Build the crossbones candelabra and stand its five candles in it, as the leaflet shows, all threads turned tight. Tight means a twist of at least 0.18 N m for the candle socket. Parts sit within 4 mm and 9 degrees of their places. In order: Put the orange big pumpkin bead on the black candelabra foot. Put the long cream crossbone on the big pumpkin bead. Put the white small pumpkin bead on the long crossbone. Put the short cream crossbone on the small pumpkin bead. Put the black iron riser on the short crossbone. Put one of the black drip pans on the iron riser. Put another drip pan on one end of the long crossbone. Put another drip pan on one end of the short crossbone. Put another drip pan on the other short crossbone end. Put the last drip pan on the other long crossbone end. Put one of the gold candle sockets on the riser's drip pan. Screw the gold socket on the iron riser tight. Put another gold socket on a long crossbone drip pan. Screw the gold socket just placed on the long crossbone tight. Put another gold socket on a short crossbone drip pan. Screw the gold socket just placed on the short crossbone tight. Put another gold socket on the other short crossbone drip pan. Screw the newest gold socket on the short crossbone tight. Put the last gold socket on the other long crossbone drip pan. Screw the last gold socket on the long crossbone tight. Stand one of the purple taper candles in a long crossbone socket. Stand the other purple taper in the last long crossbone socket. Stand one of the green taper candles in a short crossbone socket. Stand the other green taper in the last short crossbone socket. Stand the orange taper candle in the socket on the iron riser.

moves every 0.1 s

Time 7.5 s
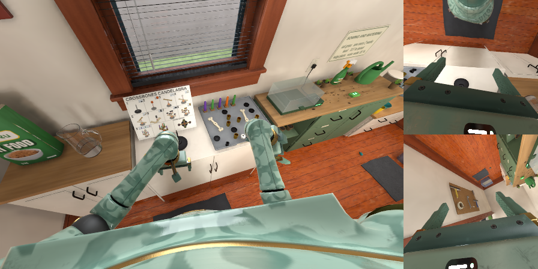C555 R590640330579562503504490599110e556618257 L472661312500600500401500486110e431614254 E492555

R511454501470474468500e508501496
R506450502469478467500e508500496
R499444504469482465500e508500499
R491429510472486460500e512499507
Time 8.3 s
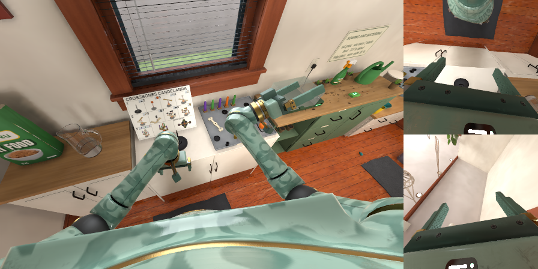C555 R574564340581445519513548587110e570613271 L472661312500600500401500486110e431614254 E492555

R439400488520504452500e533470548
R441424476520508457500e531469541
R446445471520510463500e528469534
R452463471519510468500e525470527
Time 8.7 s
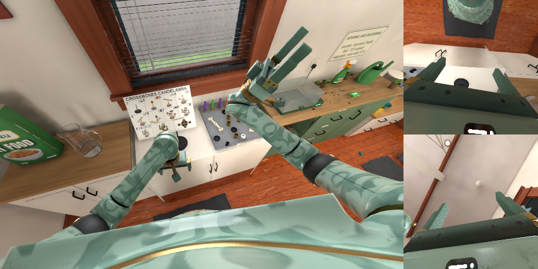C555 R552535332541409493539510592110e583601289 L472660312500600500401500486110e431614254 E492555

R460478474517510474500e522472521
R469488478515510479500e518476516
R478493484512508484500e514481511
R485497489509505489500e509487507
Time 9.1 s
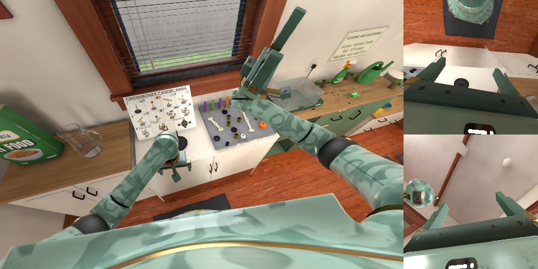C555 R537529322506406467550474583110e590591296 L472661312500600500401500486110e431614254 E492555

R492499494505502494500e505492504
R497499498
hold
hold
hold
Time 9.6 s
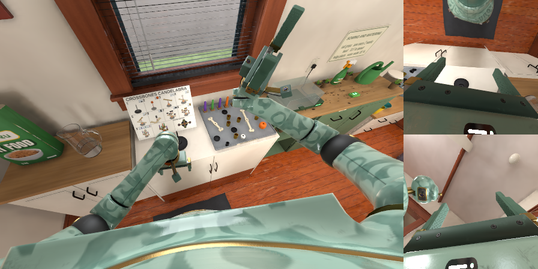C555 R536529321502406465550470581110e592589297 L472661312500600500401500486110e431614254 E492555

R499500499501501500500
R496502496502503499500
R490505490505506496500
R483509483509510494500e505496501
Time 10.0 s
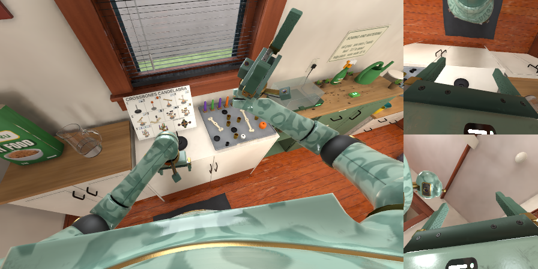C555 R532531318496409459554464576110e592589297 L472661312500600500401500486110e431614254 E492555

R477515478513514492500e507494502
R472523474517518491500e507494501
R469532470522521490500e508493501
R467542468528522490500e509492501
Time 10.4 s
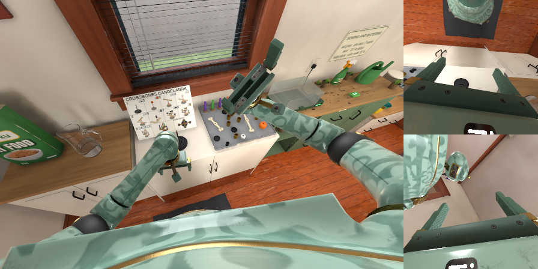C555 R520543306470425440565439545110e595587297 L472661312500600500401500486110e431614254 E492555

R468555468534522491500e510491501
R472567470540521493500e511490500
R479578475545519494500e512489500
R488587482550515496500e513489500
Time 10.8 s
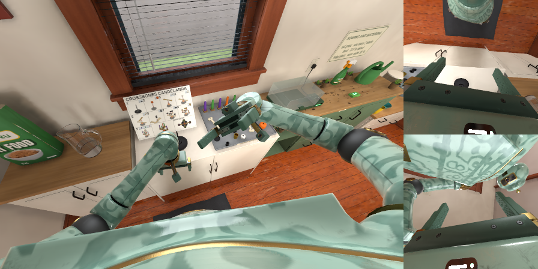C555 R509573294444473422563425481110e599583297 L472661312500600500401500486110e431614254 E492555

R499593490554509497500e513488499
R511595499556502498500e513488499
R523593508556495499500e513487499
R533588517555488499500e512488498
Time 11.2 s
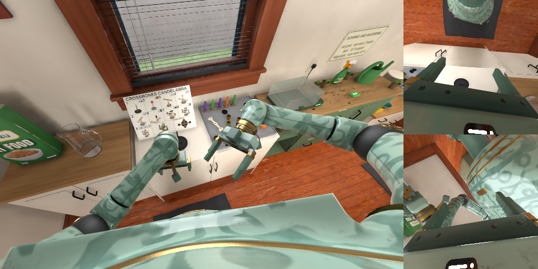C555 R513610294442531425562457434110e605578296 L472660312500600500401500486110e431614254 E492555

R542580525553482498500e512488497
R547570531549477497500e511489497
R550558535545473495500e511489497
R550546536541471494500e510490497
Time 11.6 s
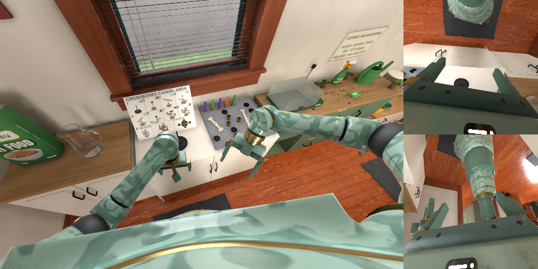C555 R536644309468584456586506449110e609574295 L472661312500600500401500486110e431614254 E492555

R548535536535470493500e509491497
R543526534530471492500e507492497
R538518531525473491500e506493497
R531511526520477491500e505494498
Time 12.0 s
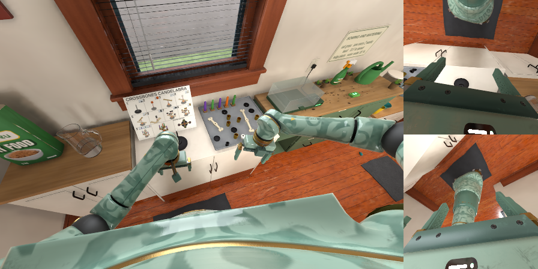C555 R555655323491599487599508494110e613570293 L472661312500600500401500486110e430614254 E492555

R524507521515481493500e505496498
R517504515510485495500e504497498
R511501509507491496500
R505500504
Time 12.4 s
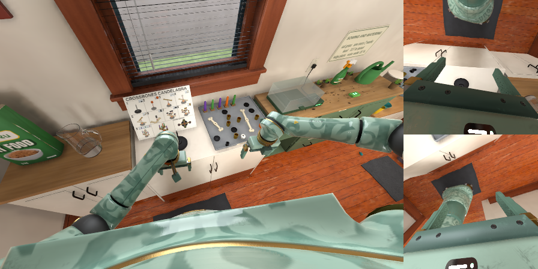C555 R562656329499600499599501513110e615568292 L472660312500600500401500486110e430614254 E492555

R501500501501499499500
hold
hold
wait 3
R500499500
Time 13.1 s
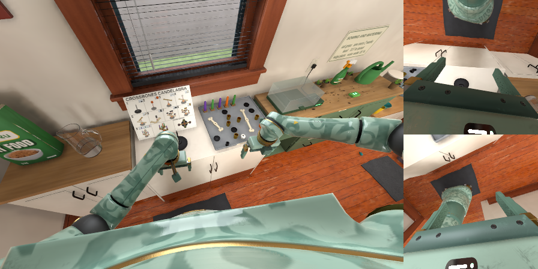C555 R562656329500600500599500514110e615568292 L472660312500600500401500486110e431614254 E492555

Re502502499 Le499503501
hold
Re502504500 L499499500e500507501
Re503504500 Le501509501
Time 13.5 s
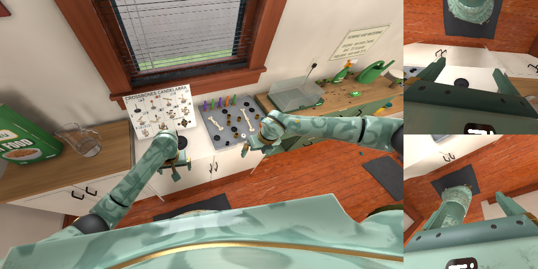C555 R562654329500600500599500514110e615567292 L472658312500600500401500486110e430613254 E492555

R500499499e503505500 Le502511501
Re503505499 Le503511501
Re503506499 Le503512501
Re503507500 Le504513502
